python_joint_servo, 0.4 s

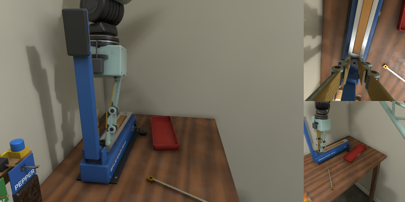R joints 11 53 84 17 48 -117, 905 -98 104, -1 22 -97, -100 -7 0, 24. Torso joints 160. Camera 692 451 400, 13 -94 -32, -99 -14 1
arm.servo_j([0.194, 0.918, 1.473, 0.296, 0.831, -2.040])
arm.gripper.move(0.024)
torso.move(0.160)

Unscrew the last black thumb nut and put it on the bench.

arm.servo_j([0.172, 0.962, 1.361, 0.193, 0.981, -2.468])
arm.gripper.move(0.020)
